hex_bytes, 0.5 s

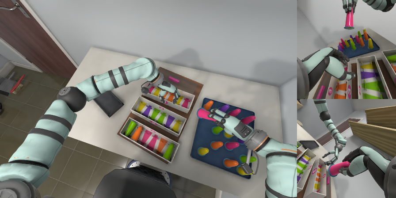R 206 477 142, -34 77 54, -59 -63 51, 17, tips 12 24 105, 18 54 106, 3 55 105. L 68 585 259, 4 93 -36, -100 5 2, 36, tips 11 -14 104, 18 -63 105, 3 -63 105. Base. Camera 760, -4 91 42, 100 5 0

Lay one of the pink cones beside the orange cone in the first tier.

87097B65361A7A2804F7C8008008008008008008008008006AB5F46CE9319526C88DA800800800800800800800800800800800800
